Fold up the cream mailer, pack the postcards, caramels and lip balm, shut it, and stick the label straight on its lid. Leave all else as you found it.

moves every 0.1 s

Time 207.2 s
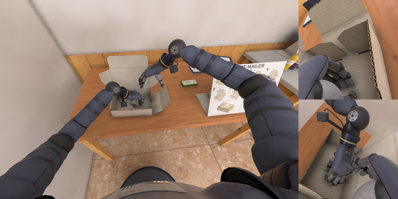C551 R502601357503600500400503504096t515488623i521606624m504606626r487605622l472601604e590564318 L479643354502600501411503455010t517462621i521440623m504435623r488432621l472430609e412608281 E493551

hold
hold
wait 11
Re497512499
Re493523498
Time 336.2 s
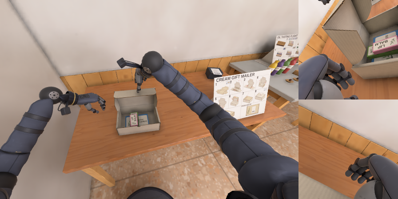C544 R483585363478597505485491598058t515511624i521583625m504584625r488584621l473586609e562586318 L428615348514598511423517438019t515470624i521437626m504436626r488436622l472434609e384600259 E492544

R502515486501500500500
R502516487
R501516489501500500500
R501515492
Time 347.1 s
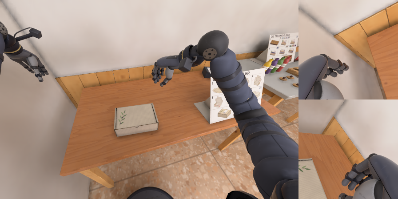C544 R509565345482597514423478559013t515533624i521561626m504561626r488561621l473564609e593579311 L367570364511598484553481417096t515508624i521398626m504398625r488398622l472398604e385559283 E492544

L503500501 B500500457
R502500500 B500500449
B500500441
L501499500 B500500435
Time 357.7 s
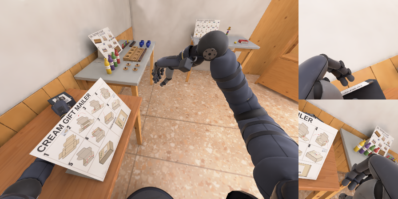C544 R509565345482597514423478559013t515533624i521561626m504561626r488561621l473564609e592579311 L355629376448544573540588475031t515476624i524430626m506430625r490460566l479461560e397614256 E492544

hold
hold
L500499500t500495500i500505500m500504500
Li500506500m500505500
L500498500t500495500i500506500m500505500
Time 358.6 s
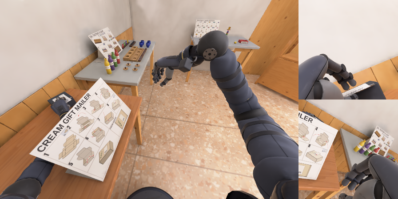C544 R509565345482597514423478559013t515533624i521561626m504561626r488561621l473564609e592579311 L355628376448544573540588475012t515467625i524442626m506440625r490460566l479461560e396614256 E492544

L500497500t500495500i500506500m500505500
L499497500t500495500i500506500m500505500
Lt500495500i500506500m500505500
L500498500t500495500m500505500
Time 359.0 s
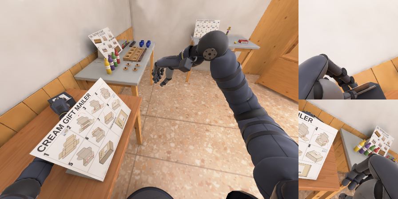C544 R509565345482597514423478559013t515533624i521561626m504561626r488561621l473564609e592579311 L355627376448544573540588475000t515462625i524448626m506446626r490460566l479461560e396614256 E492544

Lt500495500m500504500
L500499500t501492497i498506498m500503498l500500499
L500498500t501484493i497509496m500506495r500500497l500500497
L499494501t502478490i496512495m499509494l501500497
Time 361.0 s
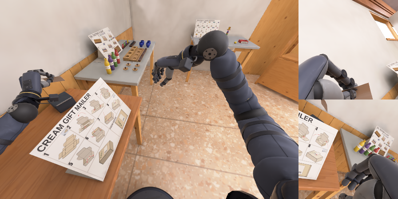C544 R509565345482597514423478559013t515533624i521561626m504561626r488561621l473564609e592579311 L376570362484544588525588460000t515459624i524450626m507448625r490457556l478458551e369589234 E492544

L505493497
hold
hold
hold
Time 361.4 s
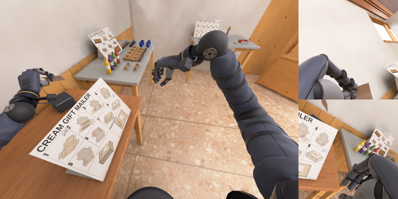C544 R509565345482597513423478559013t515533624i521561626m504561626r488561621l473564609e592579311 L377570362485544589525588460000t515459624i524450626m507448625r490457556l478458551e369587233 E492544

hold
B500500502
B498500507
B496500514
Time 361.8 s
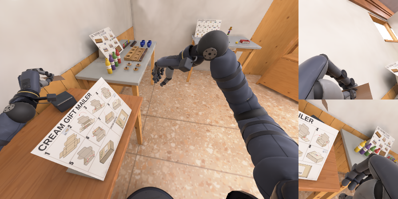C544 R509565345482597513423478559013t515533624i521561626m504561626r488561621l473564609e593579310 L377570362485544589525588460000t515459624i524450626m507448625r490457556l478458551e368587234 E492544

B494500522
L499499498 B493500530
R499500499 B491500537
R499500500 L499500499 B489500543
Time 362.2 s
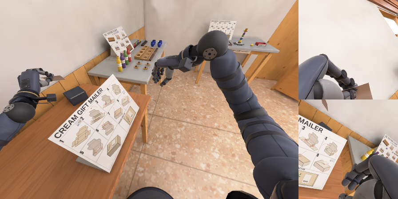C544 R509565345482597513423478559013t515533624i521561626m504561626r488561621l473564609e594579310 L377570361485544589525588460000t515459624i524450626m507448625r490457556l478458551e369587236 E492544

B487499550
L500499498 B486499556
R499499499 B485499560
B483499564
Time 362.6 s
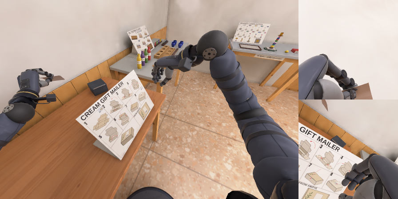C544 R509565345482597513423478559013t515533624i521561626m504561626r488561621l473564609e592579311 L377570361485544589525588460000t515459624i524450626m507448625r490457556l478458551e368587233 E492544

L500500500t504480492m498510495r500500499 B482499570
B481499574
L499499498 B480499577
Lm500508496 B479498579
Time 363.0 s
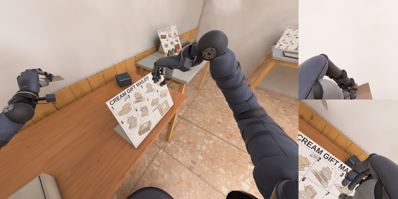C544 R509565345482597513423478559013t515533624i521561626m504561626r488561621l473564609e595579309 L376570361486544589525588460000t515459624i524450626m505449625r490457556l478458551e369587238 E492544

R500500499 B479498582
B479498582
B479498582
Lm499509495 B479498582
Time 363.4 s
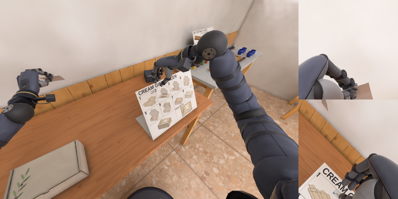C544 R509565345482597513423478559013t515533624i521561626m504561626r488561621l473564609e595579309 L376570361486544589525588460000t515459624i524450626m507448625r490457556l478458551e369587238 E492544

B479498581
B479498579
B480498576
B481498573
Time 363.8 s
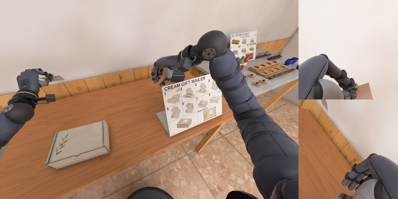C544 R509565345482597513423478559013t515533624i521561626m504561626r488561621l473564609e595579310 L376570361486544589525588460000t515459624i524450626m507448625r490457556l478458551e369587238 E492544

B482498570
L501500501 B483498566
B484499561
B486499556
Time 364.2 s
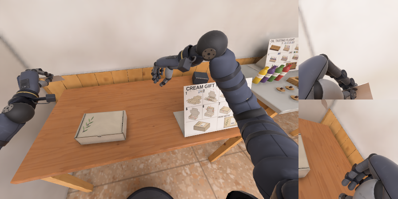C544 R509565345482597514423478559013t515533624i521561626m504561626r488561621l473564609e594579310 L377570361486544589525588460000t515459624i524450626m507448625r490457556l478458551e369587236 E492544

B487499551
B488499545
R501500500 L501500501 B490499538
B492499532
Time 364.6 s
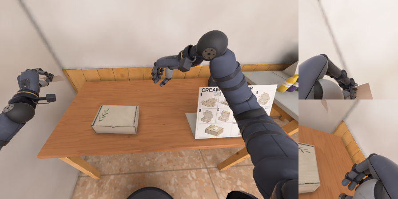C544 R509565345482597514423478559013t515533624i521561626m504561626r488561621l473564609e592579311 L377570361486544589525588460000t515459624i524450626m507448625r490457556l478458551e369587233 E492544

R502500501 B494499525
L501500501 B496499517
L502500501 B498499510
R501500500
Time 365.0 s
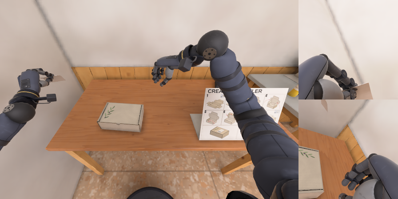C544 R509565345482597514423478559013t515533624i521561626m504561626r488561621l473564609e592579311 L377570362486544589525588460000t515459624i524450626m507448625r490457556l478458551e369587233 E492544

hold
hold
hold
B500500500
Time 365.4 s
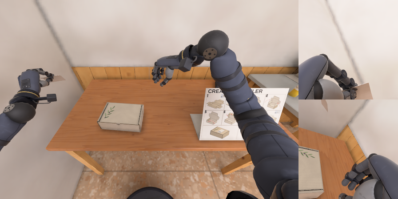C544 R509565345482597514423478559013t515533624i521561626m504561626r488561621l473564609e592579311 L377570361485544589525588460000t515459624i524450626m507448625r490457556l478458551e369587233 E492544

Le497493500
Le493484499
Le491478499
Le492478500
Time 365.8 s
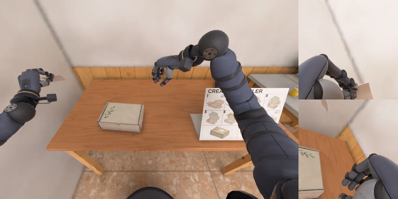C544 R509565345482597514423478559013t515533624i521561626m504561626r488561621l473564609e592579311 L377570362485544589525588460000t515459624i524450626m507448625r490457556l478458551e366581233 E492544

Le494481501
Le495483500
hold
hold
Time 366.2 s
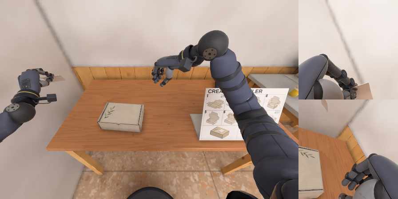C544 R509565345482597514423477559013t515533624i521561626m504561626r488561621l473564609e592579311 L377570361485544589525588460000t515459624i524450626m507448625r490457556l478458551e364575233 E492544

hold
hold
R497510503499500499500 L521507497500505499500
R493520505499500498500 L541514493500509499500
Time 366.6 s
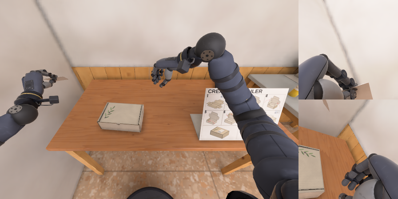C544 R508568346483598513422479559013t515533624i521561626m504561626r488561621l473564609e592580311 L384572361490544589524588459000t515459624i524450626m507448625r490457556l478458551e364576233 E492544

R492523506498501498500 L548516492500510499500e503510501
R492522507498501498500 L548516493501511498500e504511503
R492522507498500498500 L548516493501511498500
R492523506499500498500 L548517492500511498500
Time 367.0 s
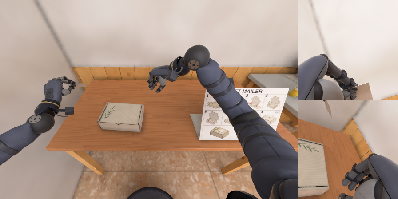C544 R505578348487599510422483560013t515533624i521561626m504561626r488561621l473564609e590584310 L405579357505543590519588457000t515459624i524450626m507448625r490457556l478458551e366581234 E492544

R492523506499501498500 L548516492500511498500
R492523506498501498500 L548516493500511498500e509519507
R492522506498501498500 L548516493501511499500e510519508
R492523506499500498500 L548516493501511499500
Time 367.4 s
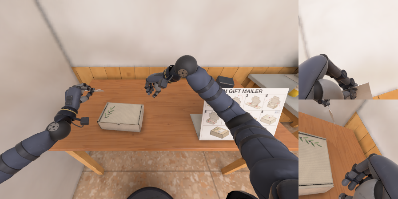C544 R501588351490599507422487562013t515533624i521561626m504561626r488561621l473564609e587588310 L427586354521542588513588455000t515459624i524450626m507448625r490457556l478458551e370590237 E492544

R493523506499500498500 L548516493500511498500
R493522506499501498500 L548516493500511498500
R492522507499501498500 L547517493500511498500e517522509
R492523506498501498500 L546517493500511498500e517521509
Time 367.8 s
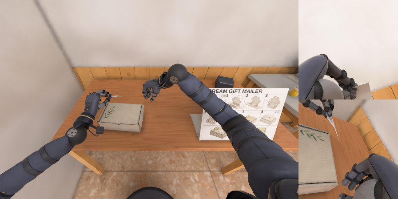C544 R498599354493600505423491563013t515533624i521561626m504561626r488561621l473564609e584591309 L449594351536541583508588453000t515459624i524450626m507448625r490457556l478458551e378601241 E492544

R492523506498500498500 L539518494501510499500t503480492i497509496e518521506
R492522506499500498500 L530520495501507499500
R492522506499501498500 L517523497500504499500
R492521506498501498500 L507523499
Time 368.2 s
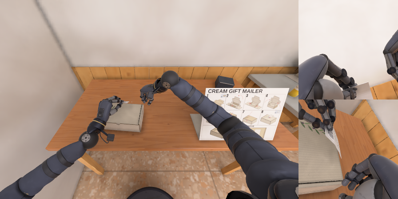C544 R494609356497600503423496563013t515533624i521561626m504561626r488561621l473564609e581594309 L460603350544540580505588453000t515459624i524449626m507448625r490457556l478458551e385610241 E492544

R495513503 L501515500
R499504501
L500500500
hold
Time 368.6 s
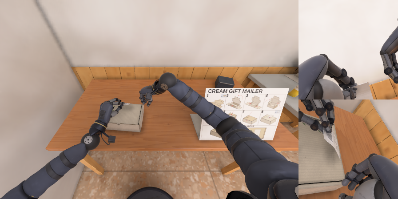C544 R494611357497600502423497564013t515533624i521561626m504561626r488561621l473564609e580595309 L460605350544540580505588453000t515459624i524449626m507448625r490457556l478458551e388613240 E492544

hold
hold
R500499500
hold
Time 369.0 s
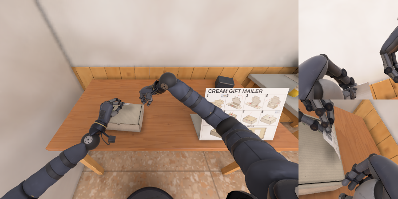C544 R494610357497600502423496564013t515533624i521561626m504561626r488561621l473564609e580595309 L460605350544540580505588453000t515459624i524449626m507448625r490457556l478458551e388613240 E492544

hold
hold
L501507498500498501500
L502513497500496501500
L502514497
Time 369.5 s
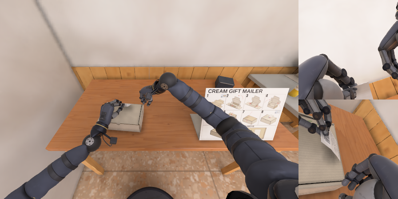C544 R494610357497600502423496564013t515533624i521561626m504561626r488561621l473564609e580595309 L461608349542541581506588453000t515459624i524449626m507448625r490457556l478458551e389614238 E492544

R497500500 L501512497500499500500e503503496
R481505503 L499512495499499500500e500500495
R464509507 L499512492498500500500e499500492
R457511508 L498513492496500500500
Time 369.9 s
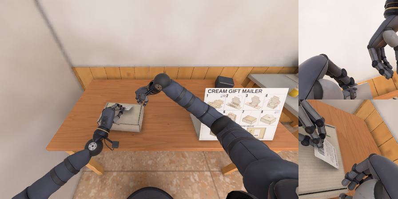C544 R486613359497600502423497563013t515533624i521561626m504561626r488561621l473564609e572596311 L461614347541542581507587452000t515459624i524449626m507448625r490457556l478458551e390615236 E492544

R457511507 L498513492495500501500
R461512506 L500512493495500501500
R465513505 L500511495494500501500
R471514502 L500510496493500501500
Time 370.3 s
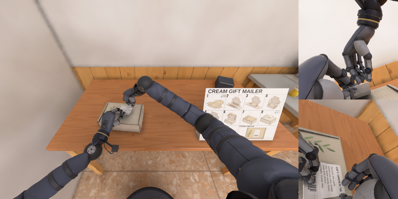C544 R468618361497600502423497563013t515533624i521561626m504561626r488561621l473564609e557596313 L460620344540549577506583445000t515459624i524449626m507448625r490457556l478458551e388614234 E492544

R477515499 L500509497494500500500
R485515498 L500505498496500500500
R492513499
R497511500
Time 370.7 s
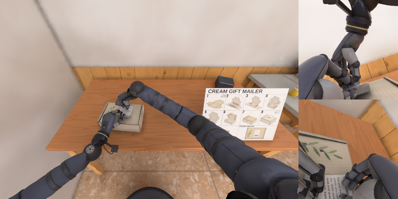C544 R461624361497600502423497564013t515533624i521561626m504561626r488561621l473564609e551598312 L460622343540554574506579440000t515459624i524449626m507448625r490457556l478458551e387613234 E492544

R499510499
R500508499
Rt501500500
R501507500
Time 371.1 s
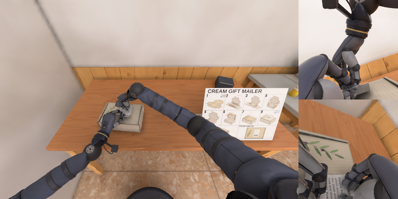C544 R460626361497600502423496563013t514533624i521561626m504561626r488561621l473564609e551598312 L460622343540554574505580440000t515459624i524450626m507448625r490457556l478458551e387613235 E492544

hold
Lt502486494i498508497m499507496
Lt501495498i499503499m499503499
Rm500501500 Lt500501500i500499500m500499500
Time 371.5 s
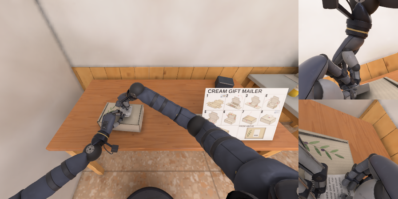C544 R461626361497600502423496563013t514533624i521561626m504560626r488561621l473564609e551598312 L460622343540554574505580440000t515460624i524450626m507448625r490457556l478458551e387613235 E492544

Rt502499501 Lt500502500i500497500m500498500
Rm500501499 Lt500503500i500496500m501496500
Lt500504500i500495500m500495500
Lt500509500i500490500m500492500r500500503l500502504
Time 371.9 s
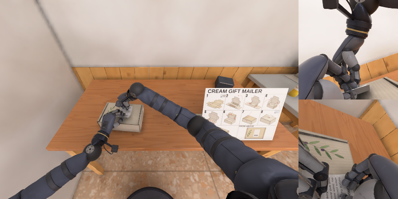C544 R461625361497600502423496563013t515533624i521561626m504561625r488561621l473564609e551598312 L460622343540554574505580440004t514463624i524446626m507444625r490457556l478458551e387613235 E492544

Rm500500501 Lt501509500r500501504l500501503
Lt501508500r500502507l501502506
Lt501505500i500498500r500501504l501500503
Lr500499504l500500503
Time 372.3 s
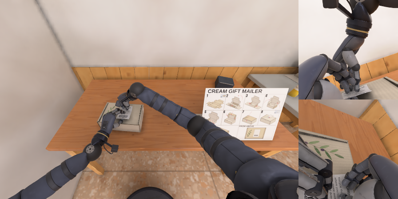C544 R461625361497600502423496563013t515533624i521561626m504561626r488561621l473564609e551598312 L460622343540554574505580440020t514472624i524438625m507438625r490459562l479460556e387613235 E492544

L500499500t502502500r500500502l500500502
Rt502498501 Lt502501500r500500502
L500499499t502500500
Lr500501501l500500501
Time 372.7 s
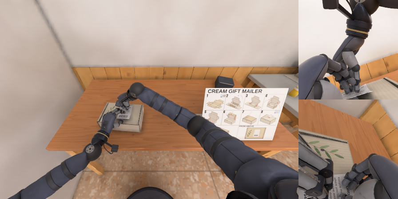C544 R461625361497600502423496563013t515533624i521561626m504561626r488561621l473564609e551598312 L460622343540554574505580440021t515473624i524438625m507438625r490459564l478460558e387613235 E492544

Lt501499500r500501501
L499500500t501498500r500501501
L499499500
Lt500498500l501501501
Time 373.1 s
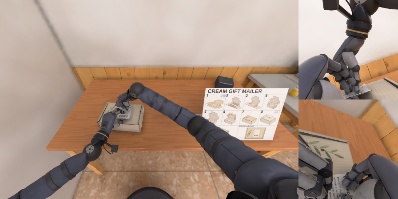C544 R461625361497600502423496563013t516533625i521561626m504561626r488561621l473564609e551598312 L460622343540554574505580440019t516472624i524438625m507438625r490460566l478460559e386612235 E492544

Rt500497501 L499500499t500498500
L499500498t500498500
L500500498t499498500
L500501498
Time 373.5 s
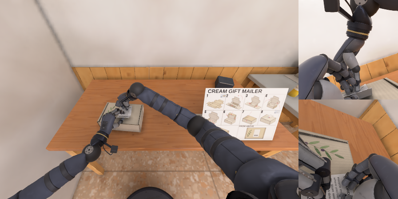C544 R461625361497600502423496563013t515533625i521561626m504561626r488561621l473564609e551598312 L460621342540554574506580440017t516470624i524438625m507438625r490460566l479461560e386612234 E492544

Rt500497500 L500501497
L499500497
L499500496
L499501496
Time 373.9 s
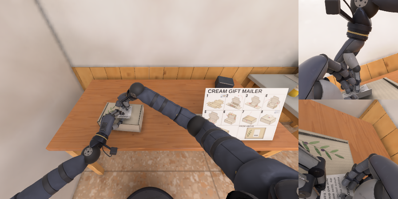C544 R461626361497600502423496563013t515533624i521561626m504561626r488561621l473564609e551598312 L460621340540554574506580440016t515469624i524438625m507438625r490460566l479461560e386612233 E492544

L500501494
L500500494
L499500497
L499501500
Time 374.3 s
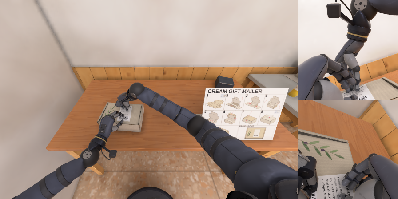C544 R461626361497600502423496563013t515533624i521561626m504561626r488561621l473564609e551598312 L460621338540554574506580440016t515469624i524438625m507438625r490460566l479461560e385612231 E492544

Rm500499500
Rm500499499
hold
hold
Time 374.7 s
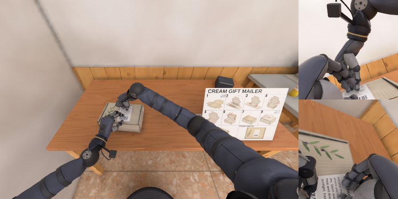C544 R461626361497600502423496563013t515533624i521561626m504560625r488561621l473564609e551598312 L460621338540554574506580440016t515469624i524438625m507438625r490460566l479461560e385612231 E492544

Rm500501501 L500501501
Rm500501501 L500502502
hold
Rt499497502
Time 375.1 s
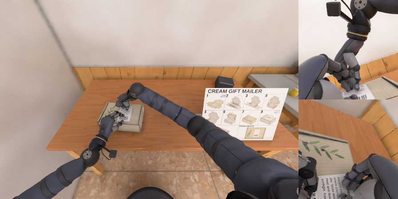C544 R461626361497600502423496563013t515533624i521561626m504561625r488561621l473564609e551598312 L460622338540554574506579440016t515469624i524438625m507438625r490460566l479461560e385612231 E492544

hold
hold
R501507500 L499498496499500500500
R501506500 L499496492498500500500
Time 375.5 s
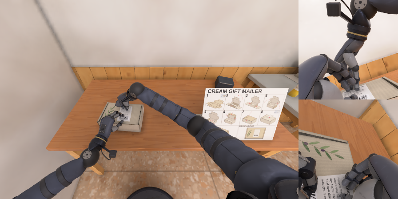C544 R460625361497600502423496563013t515533625i521561626m504561626r488561621l473564609e551598312 L460621337540554574505579439016t515469624i524438625m507438625r490460566l479461560e385611230 E492544

R501506497t500496500 L499495488496500500500
R501506494 L497494487496500501500
R500506490 L490492492496500507500
R500506487 L483491498495500513500
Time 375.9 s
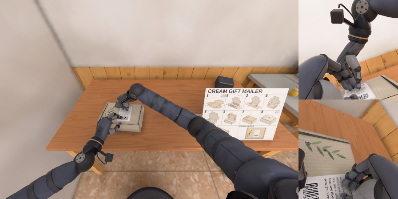C544 R460626359497600502423496563011t513535624i521561626m504561626r488561621l473564609e551599311 L458619332537560571502576435016t515469624i524438625m507438625r490460566l479461560e379605229 E492544

R499506485t502494501 L479491502495500515500
R499505483 L478492504495500514500
R500505482t503494502 L476491505495502513500
R500505481t504494502 L474491507494504512500
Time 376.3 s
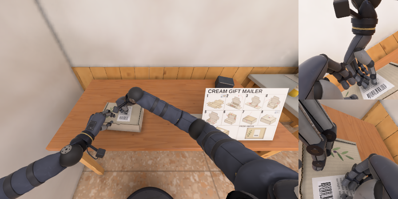C544 R460626352497600503423496563013t513533624i521561626m504561625r488561621l473564609e552602309 L447615333524572565486569429016t515469624i524438625m507438625r490460566l479461560e370590233 E492544

R499505480 L471491511492506510500
R499505481 L469492513491507508500
R499505484t504495501 L470492513491508506500
R500505486 L473493513492508504500
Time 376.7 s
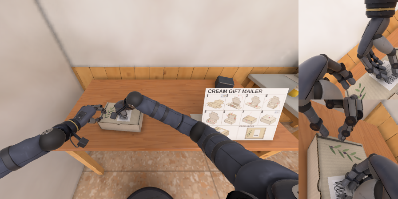C544 R459626345497600503423496563013t514532624i521561626m504561626r488561621l473564609e553604308 L434612337520582553470557424016t515469624i524438625m507438625r490460566l479461560e364573235 E492544

R500505488 L476493513493507503500
R500505491 L481495510494505502500
R500505494 L485496508495504501500
R500504495 L487497507496504501500
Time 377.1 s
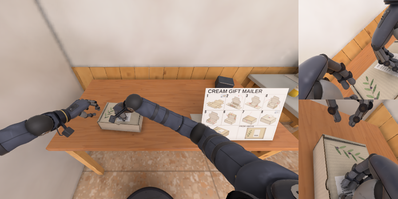C544 R459626341497600503423496563013t515532624i521561626m504561626r488561621l473564609e553605307 L425610341521587544461549422016t515469624i524438625m507438625r490460566l479461560e362562237 E492544

R500504495 L488496507496504501500
R501504495t502496501e501503498 L488496507496504502500e500477509
R501504495e503500500 L490496505e501481507
hold
